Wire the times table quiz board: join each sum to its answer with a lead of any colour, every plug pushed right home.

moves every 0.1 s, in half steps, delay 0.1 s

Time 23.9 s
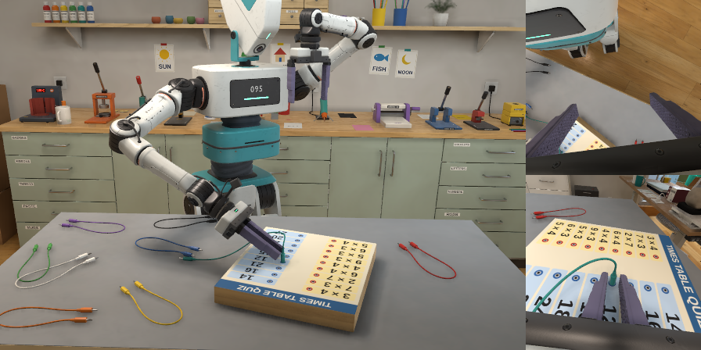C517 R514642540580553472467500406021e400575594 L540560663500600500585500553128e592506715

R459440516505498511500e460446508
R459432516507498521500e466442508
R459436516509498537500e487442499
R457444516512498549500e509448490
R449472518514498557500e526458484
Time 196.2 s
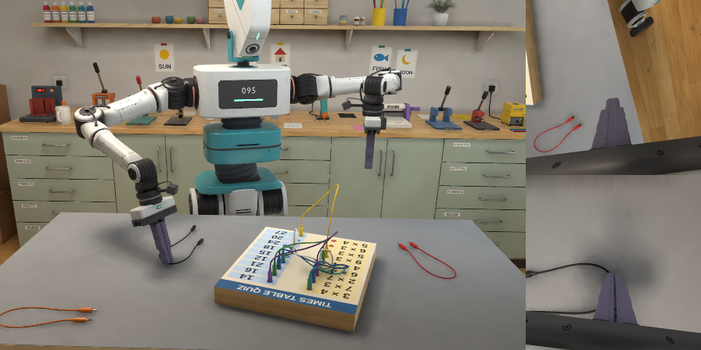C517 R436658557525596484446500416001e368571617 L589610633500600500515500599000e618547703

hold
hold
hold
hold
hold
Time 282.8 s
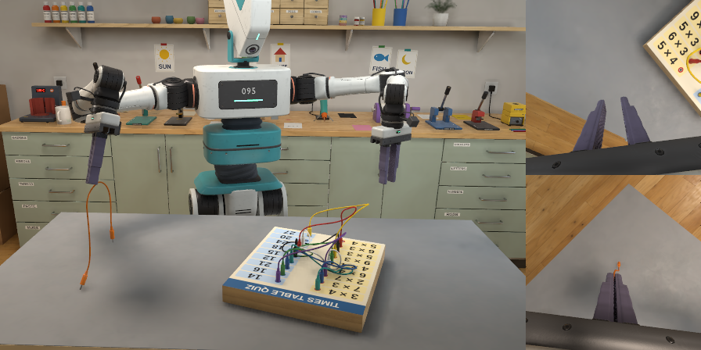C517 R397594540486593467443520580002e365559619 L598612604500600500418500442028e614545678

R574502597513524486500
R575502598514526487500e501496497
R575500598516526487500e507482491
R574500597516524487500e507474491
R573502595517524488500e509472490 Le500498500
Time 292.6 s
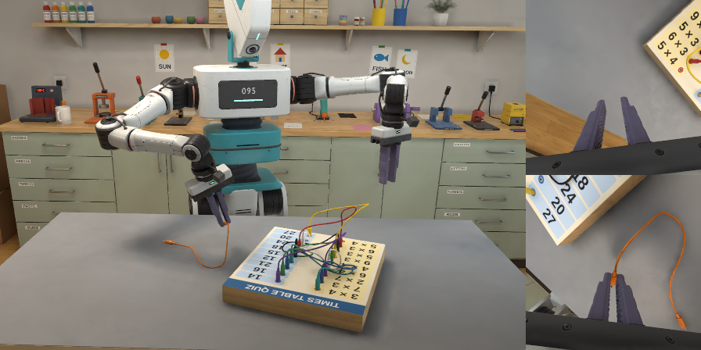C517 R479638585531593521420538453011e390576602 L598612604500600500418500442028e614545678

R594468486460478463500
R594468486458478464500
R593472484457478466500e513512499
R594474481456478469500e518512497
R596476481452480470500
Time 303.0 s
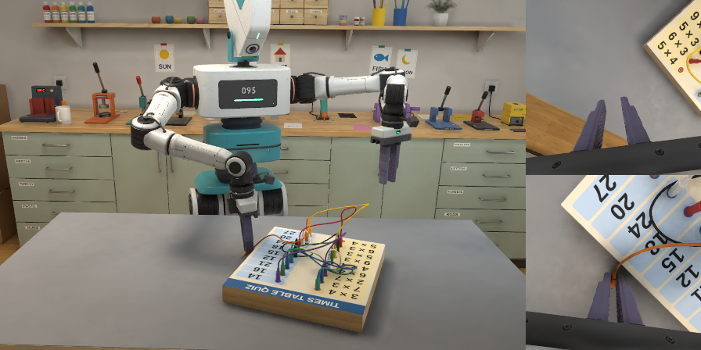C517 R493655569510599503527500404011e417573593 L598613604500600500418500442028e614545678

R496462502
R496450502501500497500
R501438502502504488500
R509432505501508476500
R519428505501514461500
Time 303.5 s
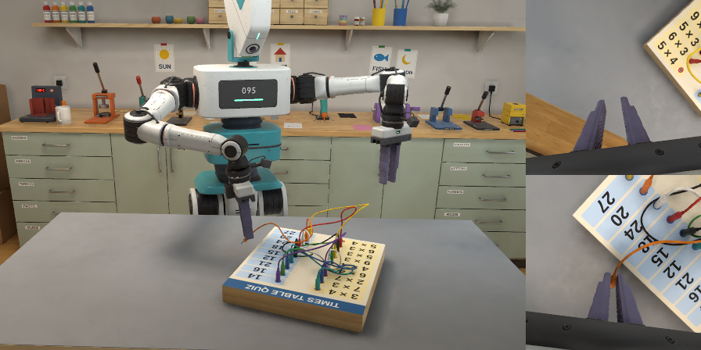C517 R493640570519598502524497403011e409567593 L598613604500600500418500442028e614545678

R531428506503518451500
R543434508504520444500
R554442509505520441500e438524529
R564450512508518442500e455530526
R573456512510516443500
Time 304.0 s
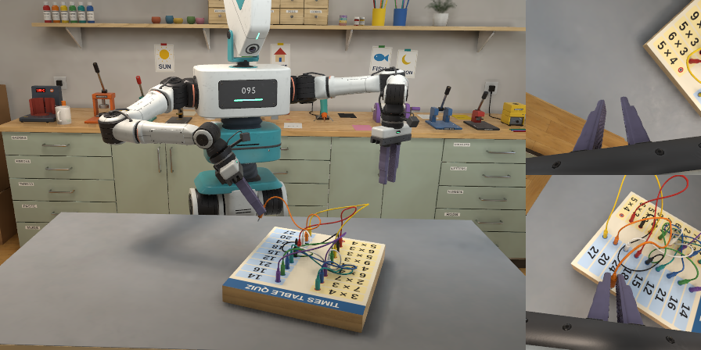C517 R504624571561579497505493400011e393570599 L598613604500600500418500442028e614545678

R577464508509512450500
R578472504506508463500
R582482499503506477500
R587492495
R585498494501500497500
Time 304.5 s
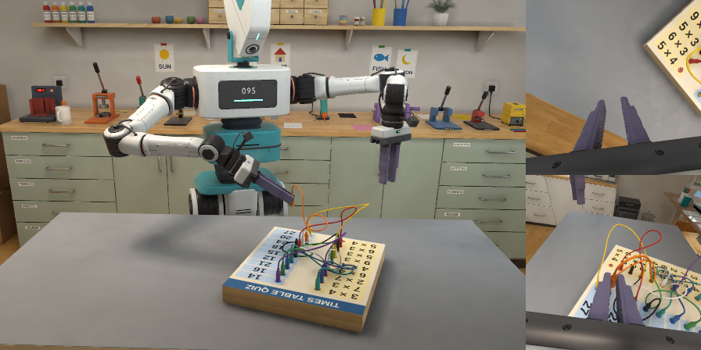C517 R528616572584554495494500400011e400581599 L598612604500600500418500442028e614545678

R577498493
R559498494
R537498495
R516500497
hold
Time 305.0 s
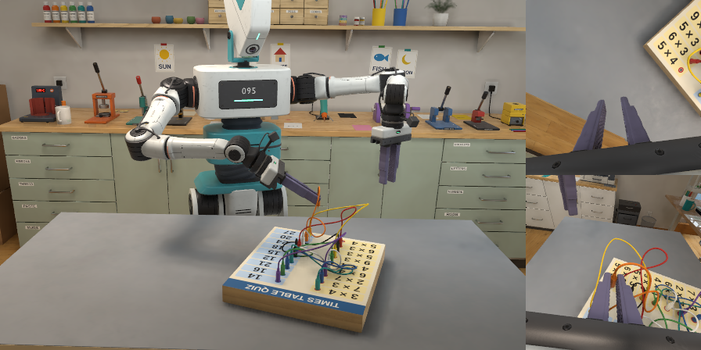C517 R542616571584553496495500400011e413582596 L598613604500600500418500442028e614545678

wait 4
R499500503
hold
hold
hold
R506508499
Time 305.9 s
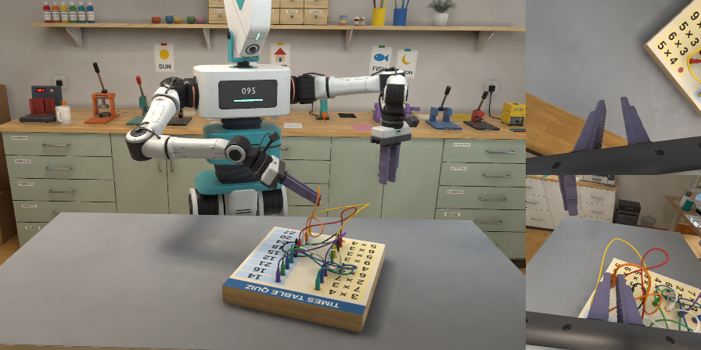C517 R542616571584553496495500400011e413582596 L598613604500600500418500442028e614545678

R516516497
R527528497
R535538496
R540542498
R541542500
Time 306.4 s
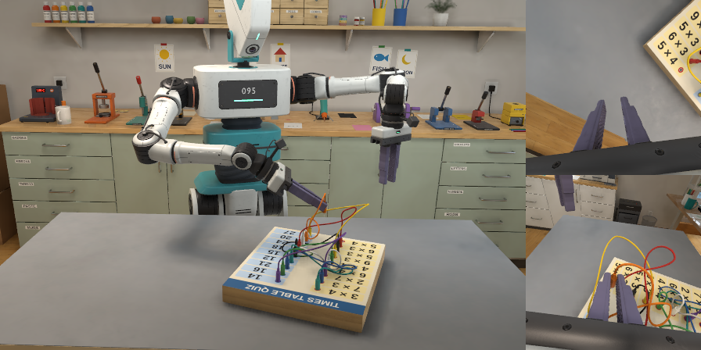C517 R548622571584553496495500400011e419585597 L598613604500600500418500442028e614545678

R538542503
R535540505
R530536504
R526528504
R519518505
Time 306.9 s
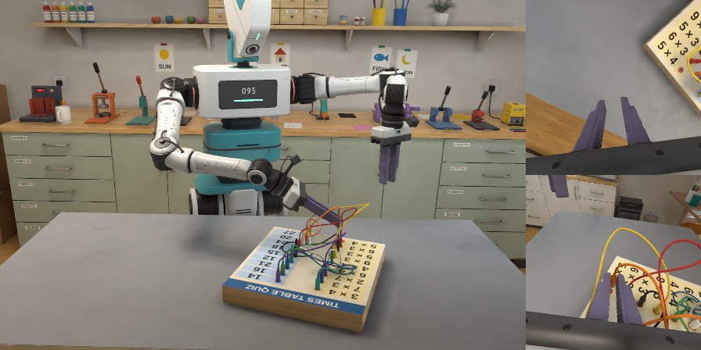C517 R558633571584553496495500400011e430590599 L598613604500600500418500442028e614545678

R512512503
R504508500
hold
hold
hold
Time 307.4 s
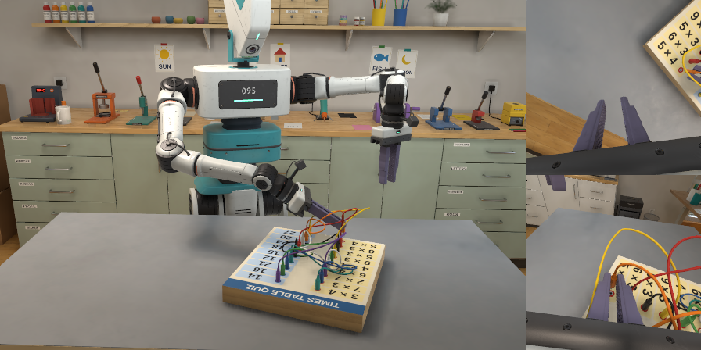C517 R561636572584553496495500400011e434591600 L598613604500600500418500442028e614545678

hold
R500504500499500503500
R502508499
R502514499501500502500
R499518498501502502500
R499518498
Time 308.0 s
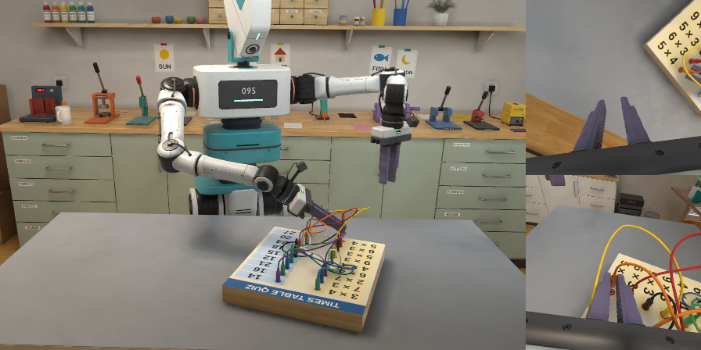C517 R561639572584555495494500400011e435592601 L598613604500600500418500442028e614545678

R500518500
R500516500
R498516501
R498514501
hold
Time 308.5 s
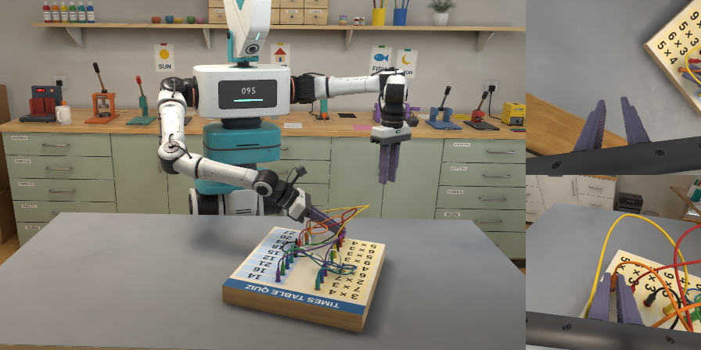C517 R561641572584554495494500400011e435593601 L598612605500600500418500442028e614545678

hold
R498522501
R496532502
R496536500502500504500
R494544501
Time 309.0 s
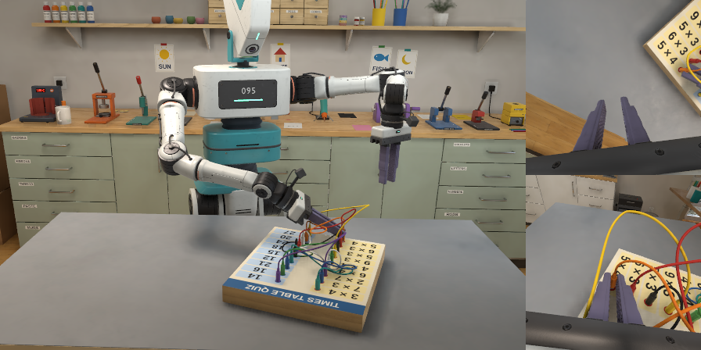C517 R561642572585553495494500400011e435594602 L598612605500600500418500442028e614545678

R494544501
hold
hold
hold
R494526501
R496516502
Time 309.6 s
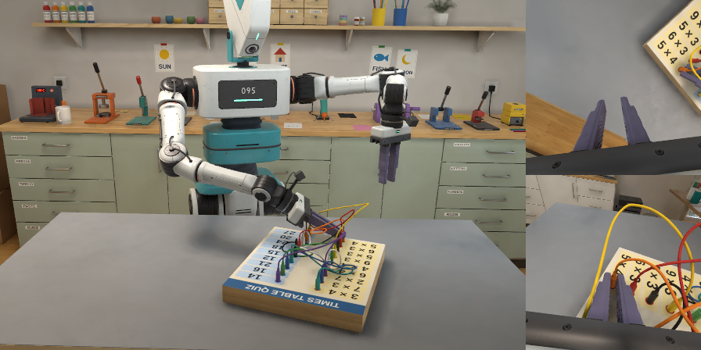C517 R561644572585552495494500400011e435596603 L598612605500600500418500442028e614545678

R496506502
R498498501
R498496501
hold
hold
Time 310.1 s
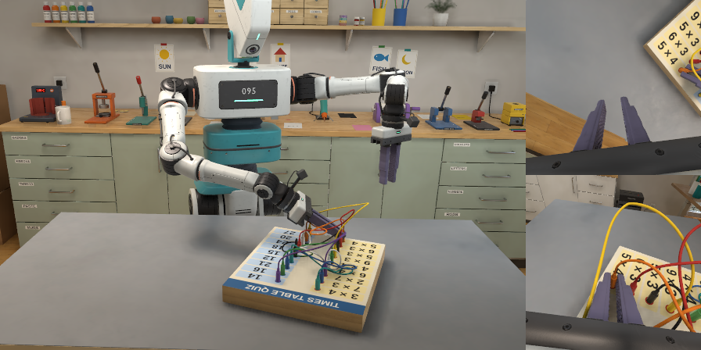C517 R561644572583555495494500400011e436594602 L598613604500600500418500442028e614545678

R498496501500500500510
hold
hold
hold
hold
hold
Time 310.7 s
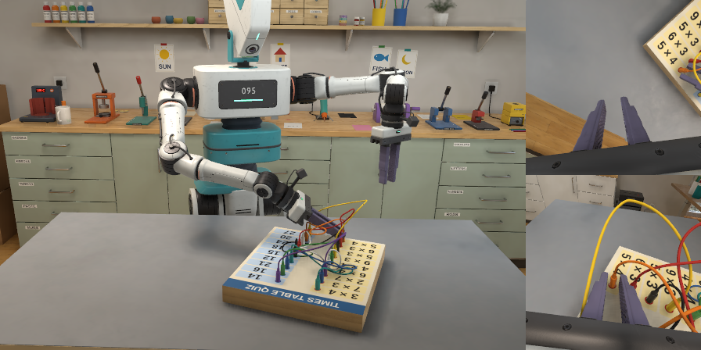C517 R561643572583555495494500400021e435594602 L598612604500600500418500442028e614545678

hold
hold
R502498499
hold
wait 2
R494494501
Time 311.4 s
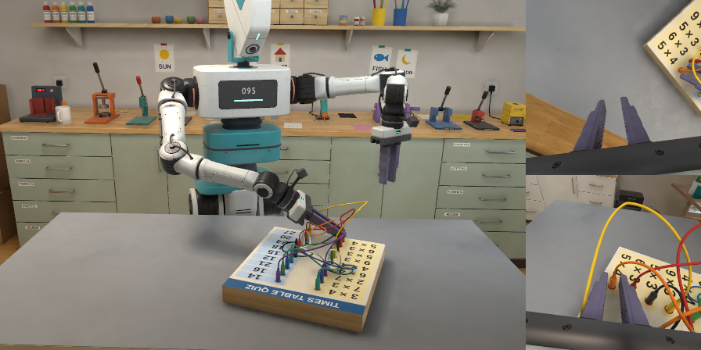C517 R561643572583555495494500400021e436593602 L598613604500600500418500442028e614545678

R486486502
R472476501
R461466501e454478485
R453454503
R447444503500498500500
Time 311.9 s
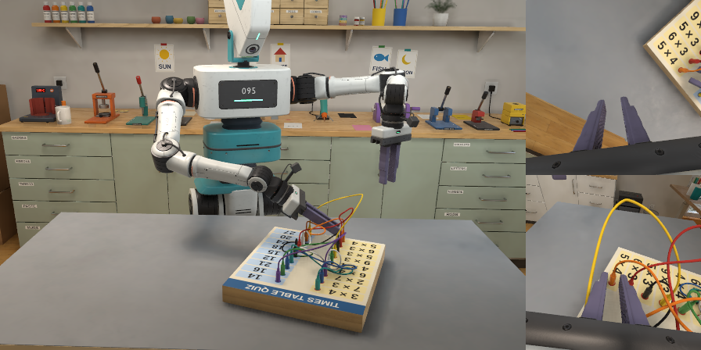C517 R555638572583555495494500400021e429591599 L598612604500600500418500442028e614545678

R441438504
R434432502
R425434504500500504500
R419436504502500510507
R408438505503498518500
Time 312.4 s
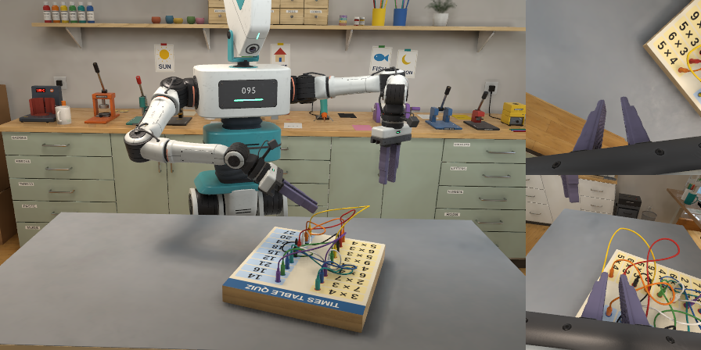C517 R535619573582557494494499400021e406579597 L598613604500600500418500442028e614545678

R400444506501498523500
R398446507500498526500
R405452506502500525500
R428464505502500521500
R453476503502498514500
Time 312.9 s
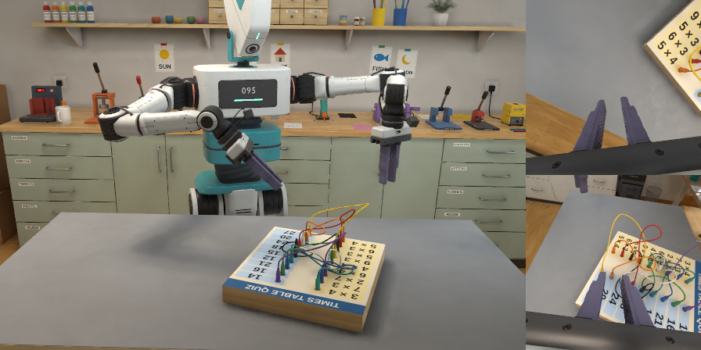C517 R511605575570572495494499400028e393567598 L598613604500600500418500442028e614545678

R477488501
hold
hold
hold
hold
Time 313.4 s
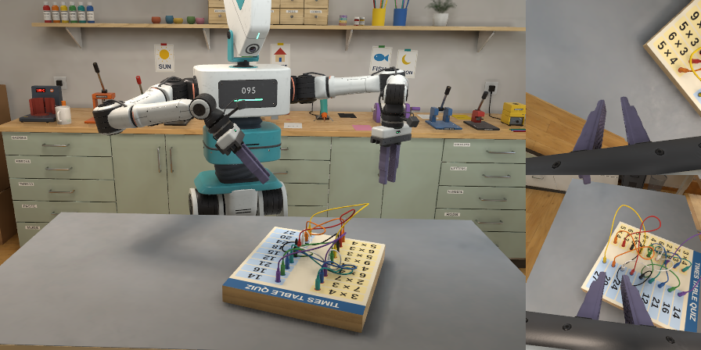C517 R505602575565576496494500400028e390564599 L598613604500600500418500442028e614545678

hold
hold
hold
hold
hold
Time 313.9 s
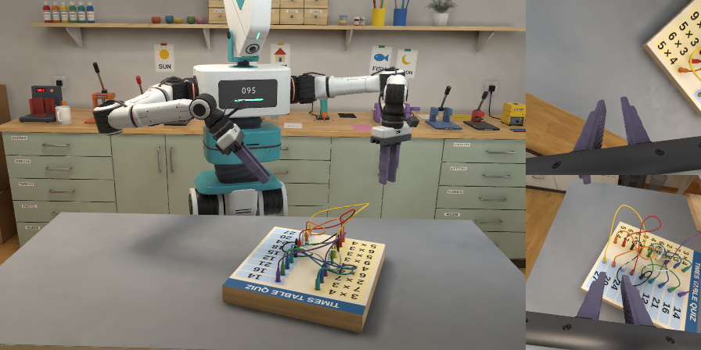C517 R505602575565576496494500400028e390564599 L598613604500600500418500442028e614545678

done
